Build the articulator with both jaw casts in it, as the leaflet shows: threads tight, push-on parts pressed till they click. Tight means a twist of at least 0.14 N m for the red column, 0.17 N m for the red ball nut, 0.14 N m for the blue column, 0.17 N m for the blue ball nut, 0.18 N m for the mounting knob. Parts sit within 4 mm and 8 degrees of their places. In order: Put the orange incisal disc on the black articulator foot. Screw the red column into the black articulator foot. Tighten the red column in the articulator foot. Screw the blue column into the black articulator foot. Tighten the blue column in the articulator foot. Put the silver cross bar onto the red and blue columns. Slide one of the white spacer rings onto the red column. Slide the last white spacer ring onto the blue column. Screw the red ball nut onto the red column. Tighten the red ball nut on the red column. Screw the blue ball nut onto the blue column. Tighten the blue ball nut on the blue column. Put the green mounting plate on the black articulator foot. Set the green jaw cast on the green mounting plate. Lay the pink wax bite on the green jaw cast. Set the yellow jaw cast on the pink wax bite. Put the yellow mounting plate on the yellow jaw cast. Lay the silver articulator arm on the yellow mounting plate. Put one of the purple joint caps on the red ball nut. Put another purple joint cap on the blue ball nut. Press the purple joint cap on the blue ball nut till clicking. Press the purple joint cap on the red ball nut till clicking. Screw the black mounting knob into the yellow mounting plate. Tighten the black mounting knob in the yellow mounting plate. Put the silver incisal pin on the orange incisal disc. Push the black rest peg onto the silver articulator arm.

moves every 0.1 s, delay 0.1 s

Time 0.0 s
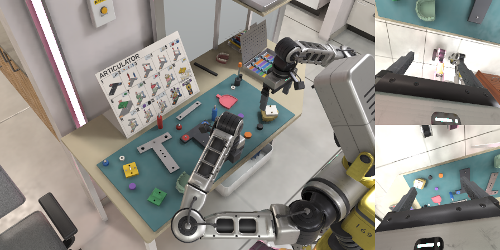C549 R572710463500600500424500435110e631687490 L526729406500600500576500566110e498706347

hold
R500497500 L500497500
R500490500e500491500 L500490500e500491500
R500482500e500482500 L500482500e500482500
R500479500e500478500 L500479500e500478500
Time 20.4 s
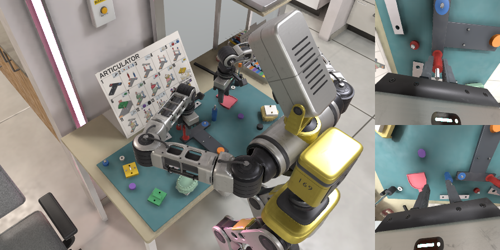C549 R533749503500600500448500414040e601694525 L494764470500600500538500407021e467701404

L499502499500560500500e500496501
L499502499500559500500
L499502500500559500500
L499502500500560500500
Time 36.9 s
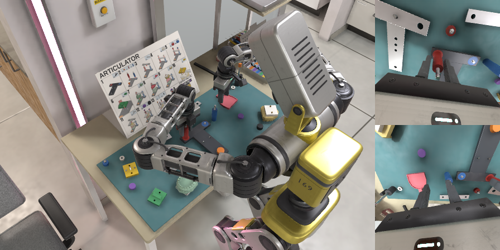C549 R533749503500600500448500414040e601694525 L494764470500600500560500580031e468705403

L500500500500442500500
L500500500500441500500
L500500500500441500500e500503499
L501500500500442500500
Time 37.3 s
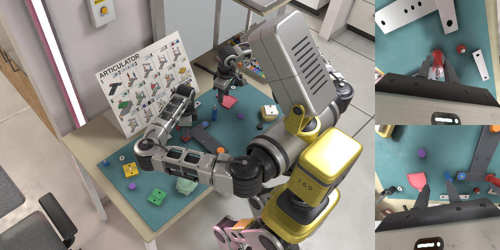C549 R533749503500600500448500414040e601694525 L494764470500600500477500597031e468707403

L500500500500455500484
L500500500500478500500
hold
hold
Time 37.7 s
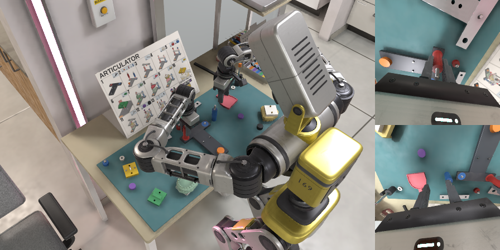C549 R533749503500600500448500414040e601694525 L494764470500600500431500572021e468708403

L500500500500513500500
L500500500500537500492e499494500
L500500500500553500500
L500500500500558500500
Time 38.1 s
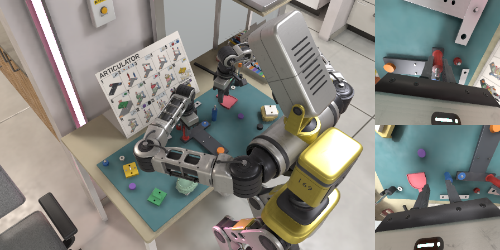C549 R533749503500600500448500414040e601694525 L494764470500600500461500592021e468706403

L500500500500558500500
L500500500500558500500e499494500
L500500500500559500500
L500500500500559500500
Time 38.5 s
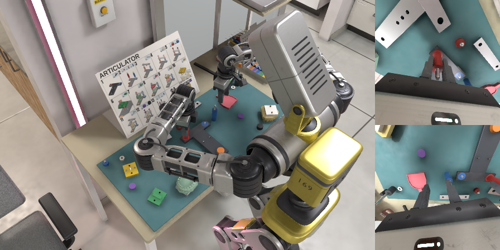C549 R533749503500600500448500414040e601694525 L494765470500600500546500589021e468704403

L500500499500558500500
L500500499500558500500e499495499
L500500499500559500500
L500500499500559500500
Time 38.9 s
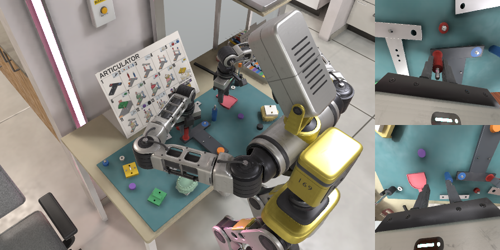C549 R533749503500600500448500414040e601694525 L494765470500600500598500521021e467703403

L500500499500558500500
L500500499500558500500e500494502
L500500499499559500500
L500500499499559500500
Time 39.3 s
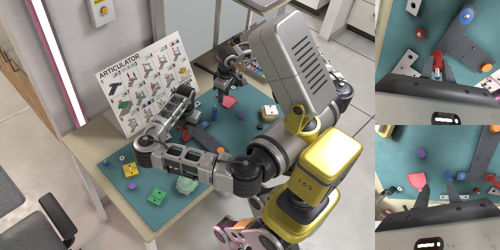C549 R533749503500600500448500414040e601694525 L494765470500600500578500438021e467701404

L500500499500559500500
L500500499500558500500
L499500499500558500500e500496501
L499500500500559500500
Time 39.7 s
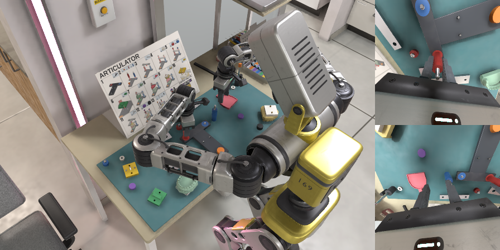C549 R533749503500600500448500414040e601694525 L494765470500600500502500400021e467701404

L500500500500559500500
L500500500500558500500e500496501
L500500500500558500500
L500500500500559500500
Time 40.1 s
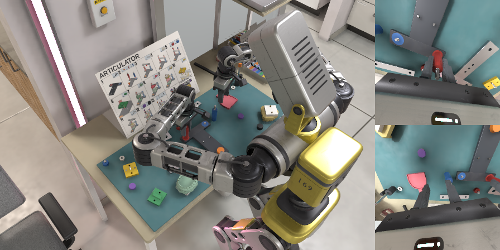C549 R533749503500600500448500414040e601694525 L494765470500600500424500435021e467699404

L500500500500559500500
L500500500500558500500e500495501
L500500500500545500500
L500500500500522500500
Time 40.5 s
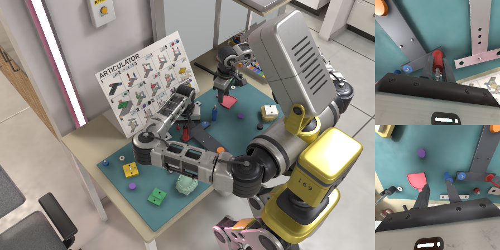C549 R533749503500600500448500414040e601694525 L494765470500600500401500515021e467698404

L500500500500506500500
hold
hold
L500500500500500500510
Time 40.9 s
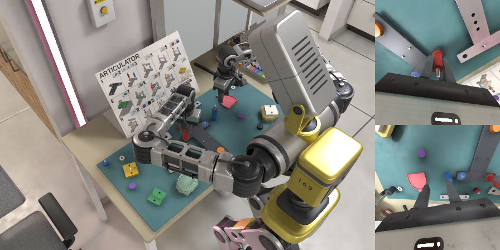C549 R533749503500600500448500414040e601694525 L494765470500600500403500526021e467698404

hold
hold
hold
L500500500500487500500
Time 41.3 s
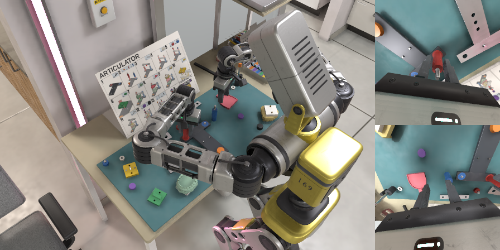C549 R533749503500600500448500414040e601694525 L494765470500600500403500526031e467698404

L500500500500464500500
L500500500500449500500
L500500500500444500500
L500500500500443500500e500500500
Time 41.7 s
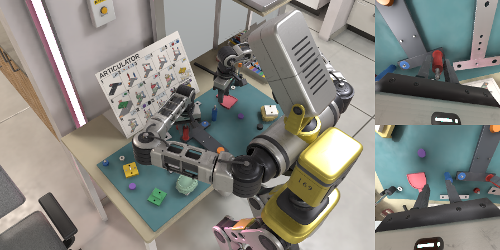C549 R533749503500600500448500414040e601694525 L494765470500600500408500460031e467700404

L500500500500443500500
L500500500500443500500
L500500500500443500500
L500500500500443500500e500501500
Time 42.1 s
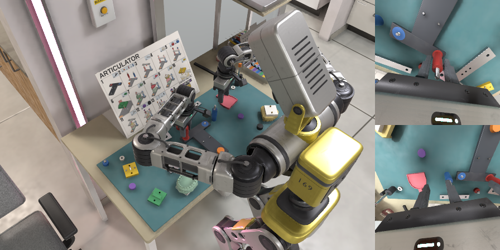C549 R533749503500600500448500414040e601694525 L494765470500600500470500405031e467701403

L500500500500444500500
L500500500500444500500
L500500500499443500500e500501500
L500500500499443500500
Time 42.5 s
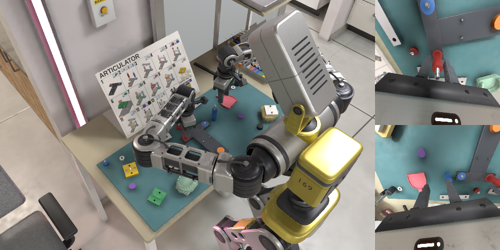C549 R533749503500600500448500414040e601694525 L494765470500600500561500421031e467702404

L500500500500443500500
L500500500500443500500
L500500500500443500500e500500500
L500500500500444500500
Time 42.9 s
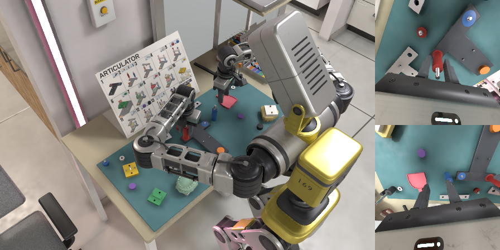C549 R533748503500600500448500414040e601694525 L494765470500600500599500484031e467703403

L500500500500444500500
L500500500500443500500
L500500500500443500500
L500500500500443500500e500502499
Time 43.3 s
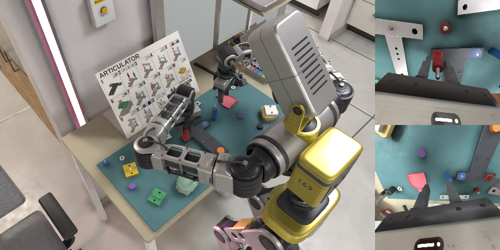C549 R533749503500600500448500414040e601694525 L494765470500600500570500572031e468705403

L500500500500443500500
L500500500500456500484
L500501500500479500500
hold
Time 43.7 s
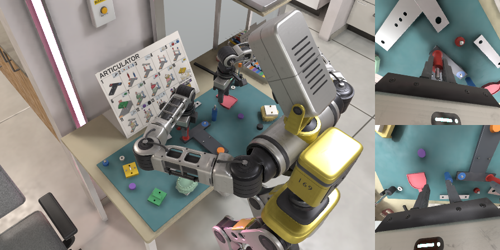C549 R533749503500600500448500414040e601694525 L494765470500600500526500596021e468706403

hold
L500500500500513500492
L500500500500535500500
L500500500500550500500e499494500
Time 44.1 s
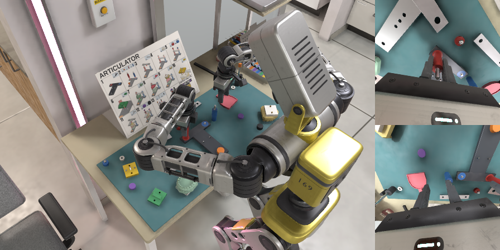C549 R533749503500600500448500414040e601694525 L494765470500600500548500587021e468706403

L500500500500555500500
L500500500500555500500
L500500500500555500500
L500500500500556500500e499496499
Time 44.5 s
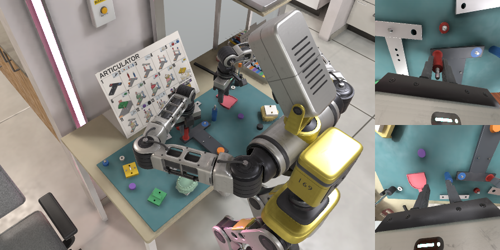C549 R533749503500600500448500414040e601694525 L494765470500600500599500513021e468704403

L500500500500556500500
L500500500500556500500
L500500500500556500500e499495499
L500500500500555500500
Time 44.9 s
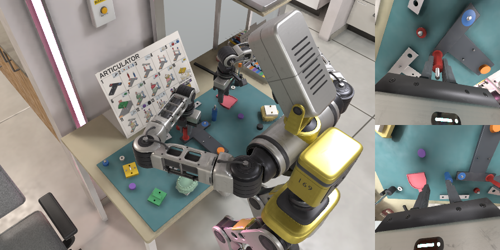C549 R533749503500600500448500414040e601694525 L494765470500600500576500435021e467702403

L500500500500555500500
L500500500500556500500
L500500500500556500500e500496501
L500500500500556500500
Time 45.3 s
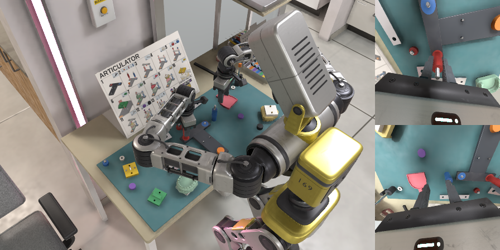C549 R533749503500600500448500414040e601694525 L494765470500600500514500401022e467701404

L500500500500557500500
L500500500500556500500
L500500500500556500500e500495501
L500500499500549500500
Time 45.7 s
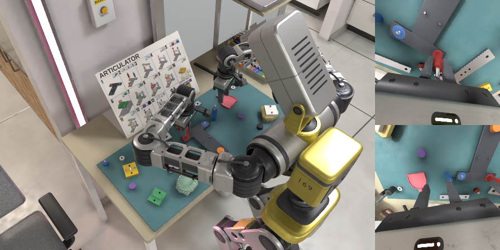C549 R533749503500600500448500414040e601694525 L494765470500600500436500423021e467700404

L500500499500535500504
L500500500500523500492
L500500500500516500500
L500500500500510500500
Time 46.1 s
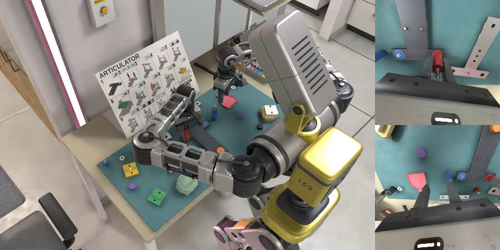C549 R533749503500600500448500414040e601694525 L494765470500600500410500456021e467699404

hold
hold
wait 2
L500500500500507500500
L500500500500514500500
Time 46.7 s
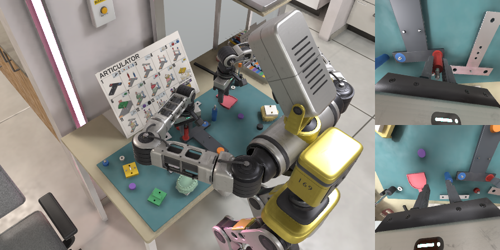C549 R533749503500600500448500414040e601694525 L494765470500600500409500459021e467699404

L500500500500515500500
L500500500500512500500
L500500500500508500500
hold
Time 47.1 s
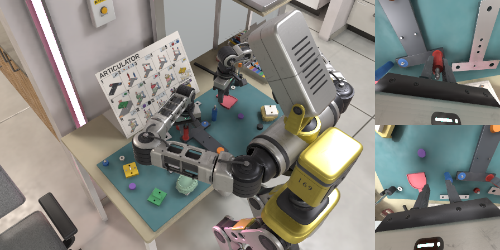C549 R533749503500600500448500414040e601694525 L494765470500600500403500477021e467700404

hold
R493500496500497500500 L500500500500500500511
R486500492500494500500 L500498500
R483500490500492500500 L500490500
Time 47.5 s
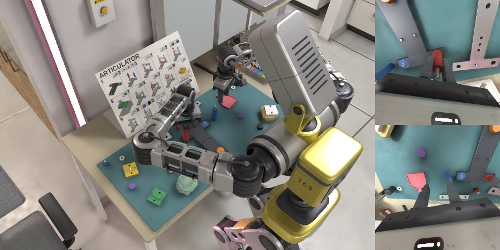C549 R531749502500600500451500413040e598694524 L494765470500600500403500477032e467699404

R483500490500492500500 L500480500
R487500493500494500500 L500471500e499482500
R493500496500497500500 L499466499
R498500498 L496468498500499500500
